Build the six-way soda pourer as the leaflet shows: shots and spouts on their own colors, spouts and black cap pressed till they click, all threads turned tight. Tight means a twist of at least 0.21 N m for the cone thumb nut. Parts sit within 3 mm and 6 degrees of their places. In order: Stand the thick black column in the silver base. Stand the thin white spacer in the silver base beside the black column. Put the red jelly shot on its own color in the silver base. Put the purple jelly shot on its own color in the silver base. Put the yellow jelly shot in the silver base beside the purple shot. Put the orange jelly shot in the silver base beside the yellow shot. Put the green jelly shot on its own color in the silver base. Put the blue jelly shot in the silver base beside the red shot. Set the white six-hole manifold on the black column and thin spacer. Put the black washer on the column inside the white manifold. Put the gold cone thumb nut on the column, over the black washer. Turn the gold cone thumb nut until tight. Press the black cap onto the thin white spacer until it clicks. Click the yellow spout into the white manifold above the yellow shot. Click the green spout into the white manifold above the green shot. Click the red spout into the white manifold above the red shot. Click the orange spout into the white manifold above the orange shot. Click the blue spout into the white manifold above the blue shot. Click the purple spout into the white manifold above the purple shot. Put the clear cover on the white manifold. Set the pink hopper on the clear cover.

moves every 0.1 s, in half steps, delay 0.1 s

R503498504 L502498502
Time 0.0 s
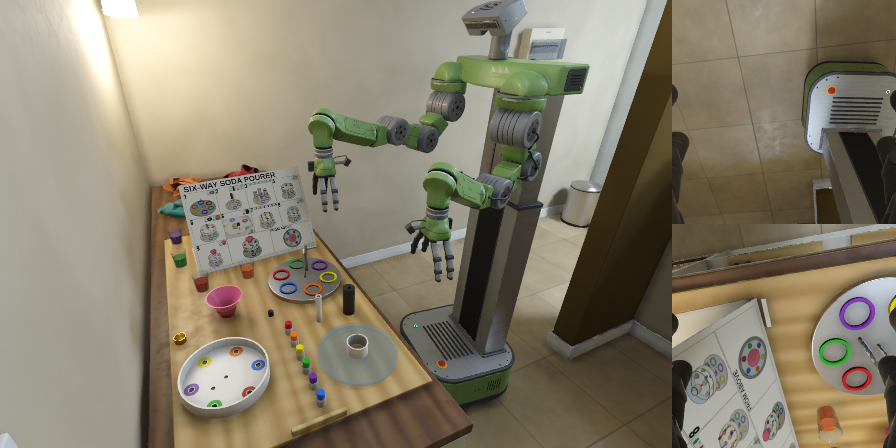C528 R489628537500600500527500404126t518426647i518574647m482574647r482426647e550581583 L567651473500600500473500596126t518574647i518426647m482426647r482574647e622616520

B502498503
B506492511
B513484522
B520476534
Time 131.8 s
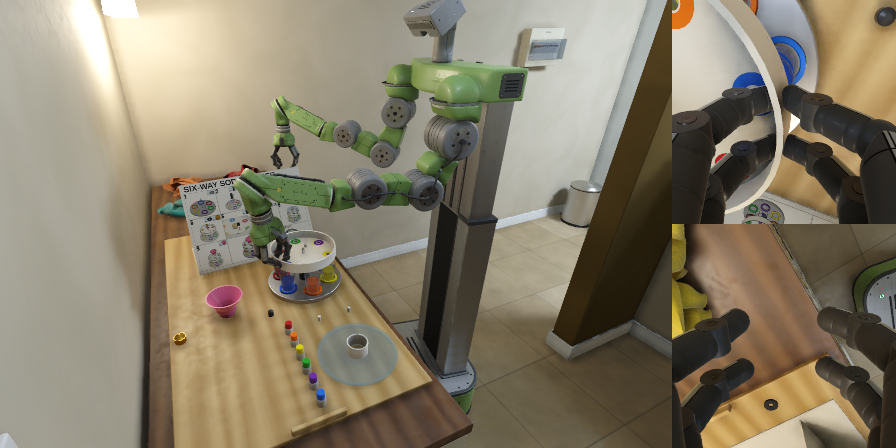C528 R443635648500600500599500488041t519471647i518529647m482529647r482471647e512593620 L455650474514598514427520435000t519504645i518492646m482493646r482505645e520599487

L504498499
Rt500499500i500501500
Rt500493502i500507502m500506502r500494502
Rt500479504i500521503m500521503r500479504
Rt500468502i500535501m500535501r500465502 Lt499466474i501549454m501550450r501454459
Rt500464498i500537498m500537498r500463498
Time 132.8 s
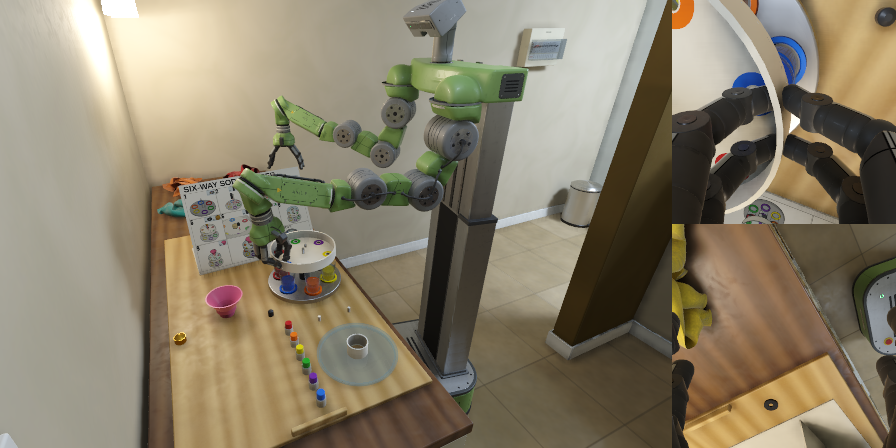C528 R443635648500600500599500488126t519426647i518573647m482573647r482427647e512593620 L455650474514598514427520435000t519504645i518492646m482493646r482505645e520599487

L504498499500500502500t499473482i500541468m500542465r500463472
Lt500491495i500516492m500517491r500486493
Lt500501500i500499500m500499500r500501500
Lt500501500i500498500m500498500r500502500
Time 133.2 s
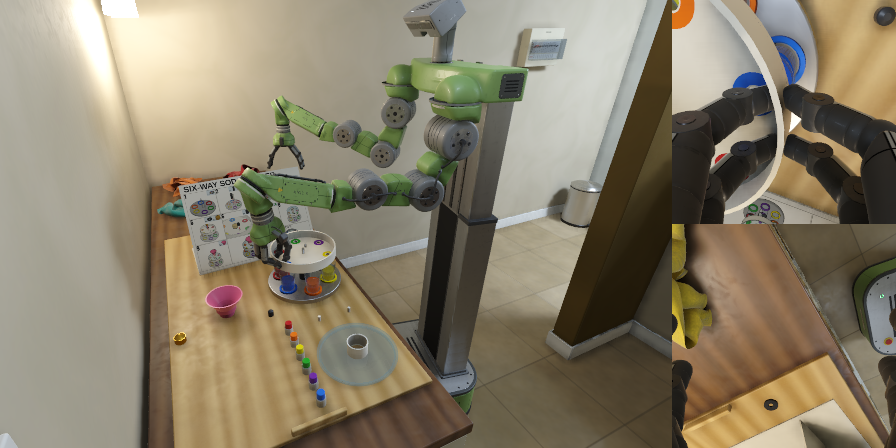C528 R443635648500600500599500488126t519426646i518574647m482574646r482427647e512593620 L455650474513598514427519435000t519506645i518492646m482492646r482506646e521599487

L502500500t500501500i500498500m500498500
Lt500502500i500499500m500499500r500502500
Lt500505500i500496500m500496500r500506500
Lt500509500i500493500m500494500r500508500
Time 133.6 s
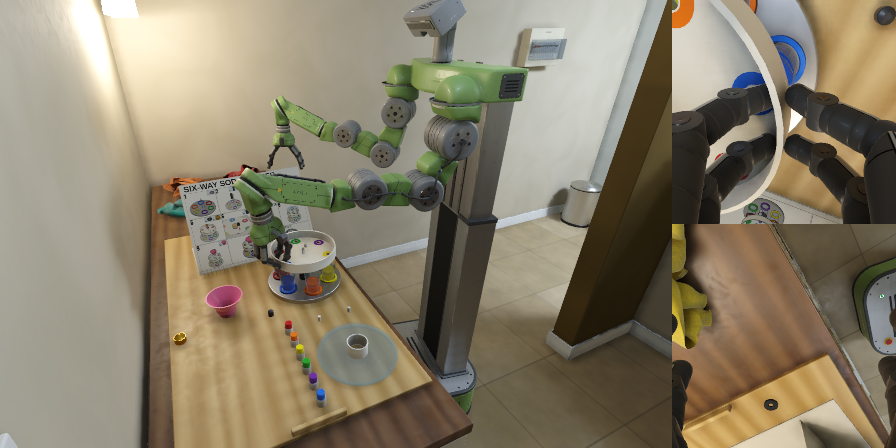C528 R443635648500600500599500488126t519426646i518574647m482574646r482426647e512593620 L455650474513598514427519435004t519508646i518488646m482489647r482508646e521599487

Lt500507501i500495500m500495500r500507501
Li500498500
R501500496500504500500 L504494499
R498508484500516500500 L504474499
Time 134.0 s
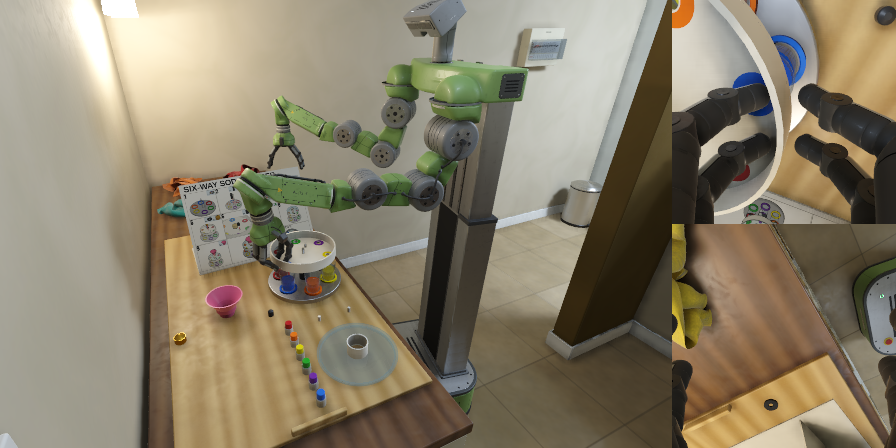C528 R443635648500600500599500488126t519426646i518574647m482574646r482426647e512593620 L455650474513598514427519435017t519516647i518483646m482484646r482516647e521599487

R493518471500530500500t500504500i500497500m500497500r500502500 L504450497
R492522461500540500500t500509500i500492500m500491500r500508500 L507434491
R491524459500544500500t500512500i500488500m500488500r500511500e493522483 L515434479498496500500
R489524459500544502500t500511500i500489500m500489500r500511500e495520483 L530452459496490501500
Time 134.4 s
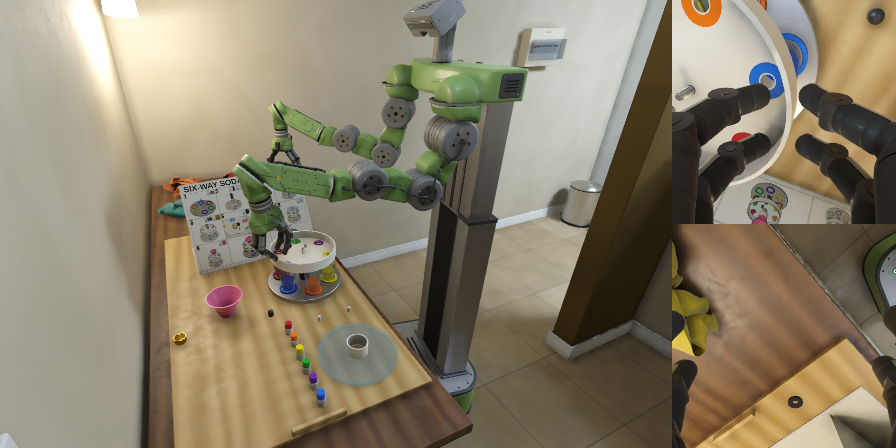C528 R440639642500600500594500465118t519433647i518568647m482567647r482432647e511597618 L456639473513598514427519434017t519516647i518484646m482484647r482516647e521592487

R489526457500544502500t500508500i500489500m500489500r500510500 L543474439494486501500
R491526459500544500500t500505500i500489500m500488500r500510500 L553492423494484501500
R489524459500544500500t500504500i500489500m500488500r500510500 L554498417492482503500
R489524459500544500500t500505500i500489500m500488499r500510500 L555502414492482503500
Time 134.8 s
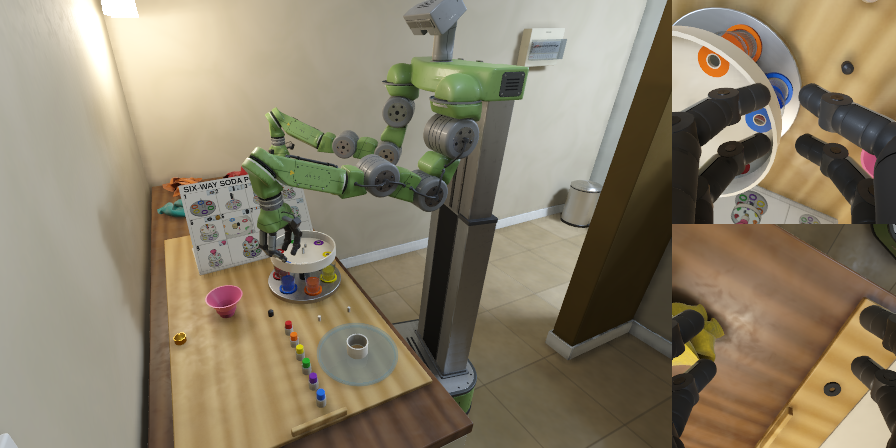C528 R438645633500600500577500436094t519443647i518553647m482552647r482445647e510602614 L465634459510599511434515426017t519516647i518484646m482484647r482516647e527588483

R489524459500544500500t500507500i500489495m500488493r500510498 L557500414492482503500
R489524459500544500500t500508500i500489491m500488488r500511494 L558498416492480503500
R489526459500544500500t500509499i500488485m500488486r500512488 L558500416492480503500
R489526459500544502500t500509495i500489488m500489490r500512486 L556500416492482503500
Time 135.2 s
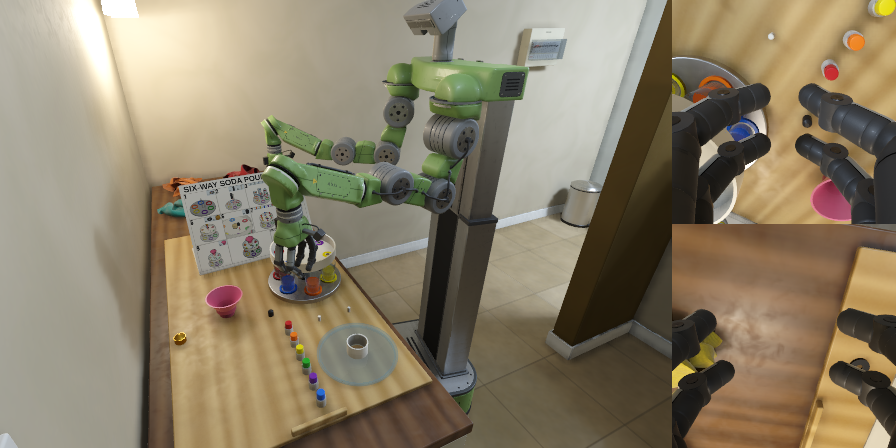C528 R435651624501600500552500414070t519452647i518538640m482536638r482460643e508608611 L476634440505600507446509416017t519516647i518484646m482484647r482516647e535591477

R490524461498544502500t500509492i500491493m500497495r500510490 L556502416492482503500
R490524461498542500500t500509489i500497498m500498499r500503495 L554500419492482503500e524504472
R488526461500542500500t500511489i500497500m500498500r500502499 L553500423493482505500
R488526461500544500500t500510492i500498500r500503499 L543498439494486503500
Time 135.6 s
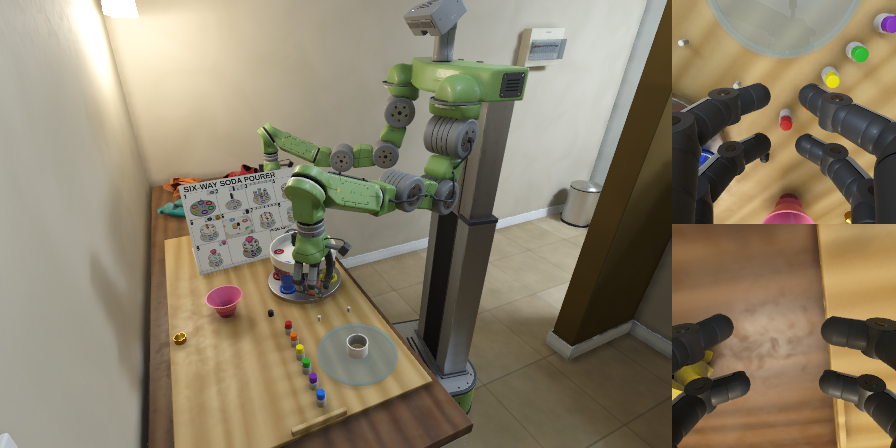C528 R432657615500600500521500402047t519465636i518529631m482529631r482470631e506614607 L488635422502600503458503409017t519516647i518484646m482484647r482516647e541594471

R488524461500544502500t500503502i500496499m500497499r500505499 L530500457496490503500
R490526461500544502500t500494504i500500499m500499500r500502500 L517498477496494503500
R490524461498544500500t500499498
R490526463498544500500t500503495i500501500
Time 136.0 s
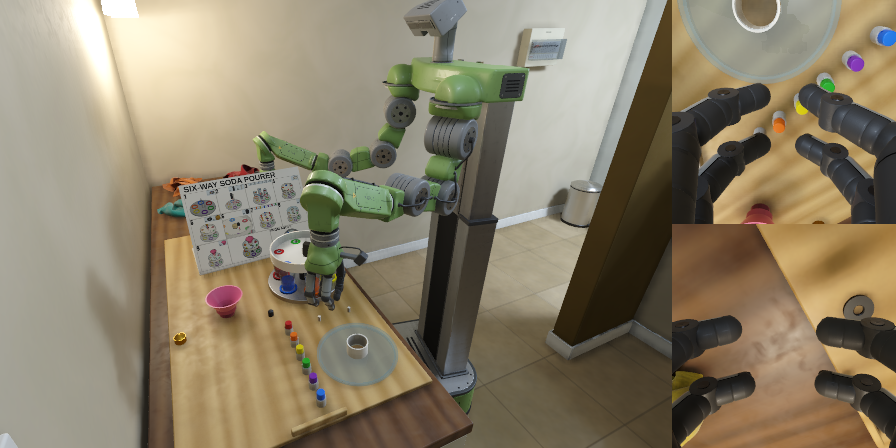C528 R429663605500600500484500401043t519467634i518527630m482527631r482473631e503620603 L493635413500600500464500407017t519516647i518484646m482484647r482516647e544595467

R488526463500544502500
R488530461500544502500
R490532461498544500500t500502500
R492534465498538500500
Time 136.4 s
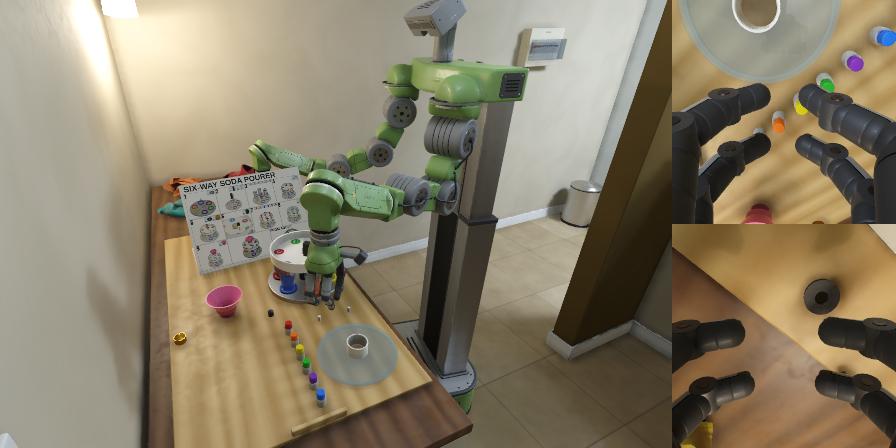C528 R426669598500600500456501410039t519471630i518527630m482527631r482473631e502622600 L493635413500600500464500407017t519516647i518484646m482484647r482516647e544595467

R494532473500532502500
R498520484500518502500
hold
hold
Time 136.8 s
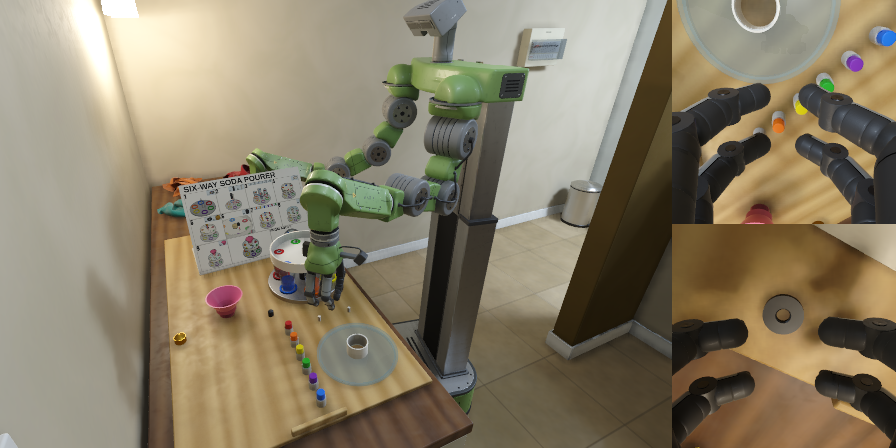C528 R425675592500600501440501420038t519473631i518527630m482527631r482473631e501624597 L493635413500600500464500407017t519516647i518484646m482484647r482516647e544595467

hold
hold
hold
L501500504
hold
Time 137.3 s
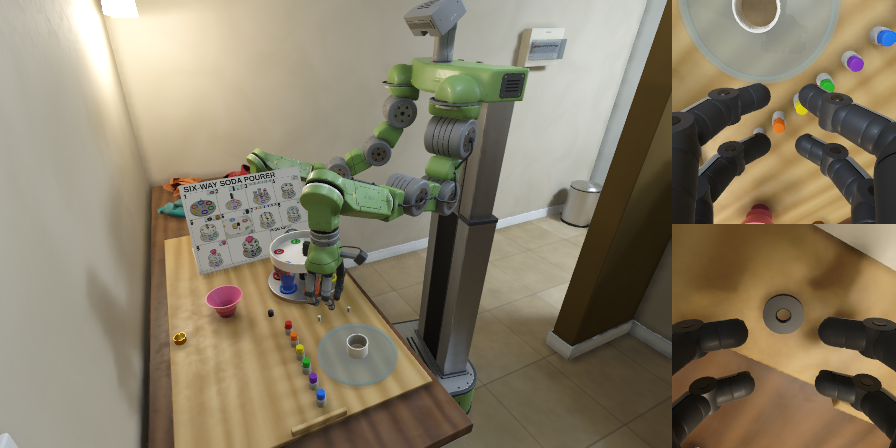C528 R425675592500600500440500420038t519473631i518527630m482527631r482473631e501624597 L493635413500600500464500407017t519516647i518484646m482484647r482516647e544595467

L501498504
hold
R502498502500502500500
R502502502
R500520502
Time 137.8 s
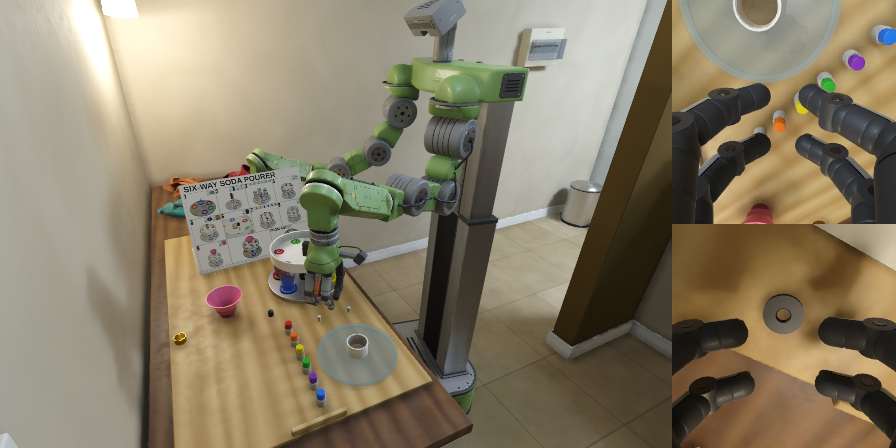C528 R425675593500600500440500420038t519473631i518527630m482527631r482473631e501624597 L493635414500600500464500407017t519516647i518484646m482484647r482516647e544595467

R500536502
R502526502 L502498502
R502510502
R502500502
